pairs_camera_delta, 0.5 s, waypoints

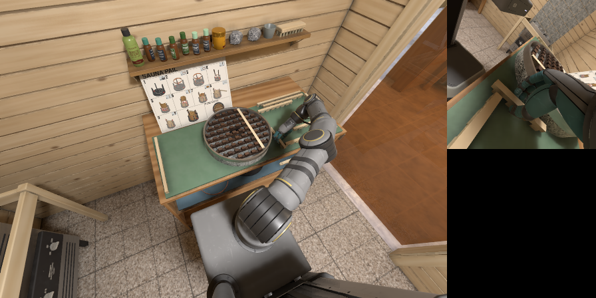R 282 -50 853, -7 58 81, -92 27 -27, 20, tips 12 23 104, 20 56 105, 5 55 105. Base. Head -22 56. Camera 720, 0 -55 -83

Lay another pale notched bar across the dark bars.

position x=+0 y=+0 z=+0 grip=-12 thumb thumb_x=+0 thumb_y=+6 thumb_z=+0 index index_x=+0 index_y=-7 index_z=+0 middle middle_x=+0 middle_y=-7 middle_z=+0
